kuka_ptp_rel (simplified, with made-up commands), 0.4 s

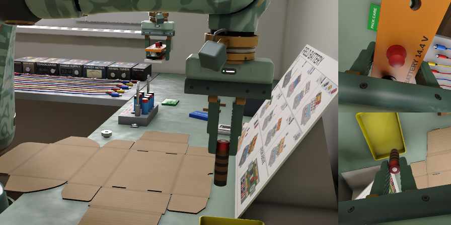R joints 133 73 -122 55 -117 112 -120, 474 -657 163, -1 0 -100, -90 44 1, 17. L joints 107 33 -85 69 132 -120 -40, 629 241 165, 0 -1 -100, -90 44 -1, 59. Torso joints 219. Base. Camera 240 -1140 352, 29 92 -26, 96 -29 3

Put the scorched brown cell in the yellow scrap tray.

R: PTP_REL {A1 -10.73, A2 0.17, A3 4.32, A4 -2.33, A5 5.35, A6 -8.47, A7 2.14}
R: GRIP(0.0)
L: PTP_REL {A1 -0.36, A2 -0.07, A3 0.04, A4 -0.18, A5 -0.31, A6 0.25, A7 -0.26}
L: GRIP(48.8)
SET_torso({t1 1.9})
